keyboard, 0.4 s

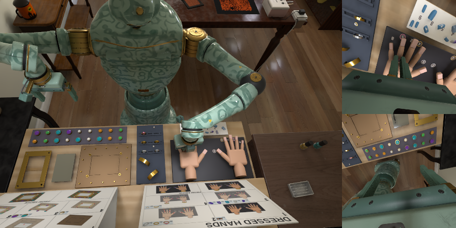R -389 637 397, 0 100 0, -100 0 -5, 110. L 108 828 275, 0 100 0, 98 0 20, 7. Base. Camera 1682, 5 88 47, 100 -5 0

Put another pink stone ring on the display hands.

L> s1 z9
